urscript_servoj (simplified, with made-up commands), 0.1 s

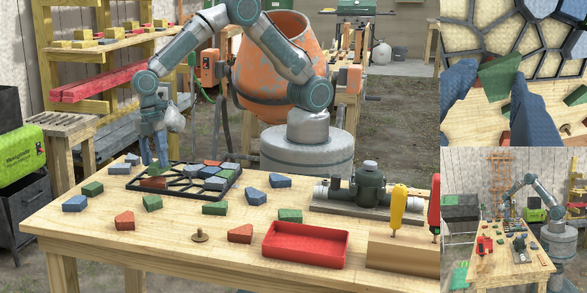R joints 58 38 90 13 59 -37, 374 -463 87, 10 19 -98, 46 86 22, 50. Torso joints 132. Base. Camera 1760 -147 625, -94 -9 -33, -10 100 -1
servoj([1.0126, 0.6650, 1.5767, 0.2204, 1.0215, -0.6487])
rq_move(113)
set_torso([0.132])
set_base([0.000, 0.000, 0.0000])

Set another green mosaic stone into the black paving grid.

servoj([1.0631, 0.7322, 1.4664, 0.2296, 1.0282, -0.5244])
rq_move(141)
set_base([0.000, 0.000, -0.0001])
